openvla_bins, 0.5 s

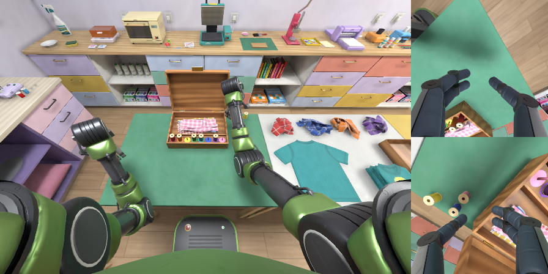R 165 -139 848, 0 57 82, -71 58 -40, 43, tips 0 -31 145, 12 30 146, -12 29 146. L -403 73 644, 0 57 82, -74 -55 38, 33, tips 0 26 145, 12 -25 146, -12 -24 146. Base. Head 0 55. Camera 1532, 0 -57 -82

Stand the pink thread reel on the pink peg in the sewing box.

151 131 147 127 134 138 87 128 128 128 128 128 128 128 128 128 128 128 128 128 128 128 68 128 128 128 128 128 128 128 128 128 128 128 128 128 128
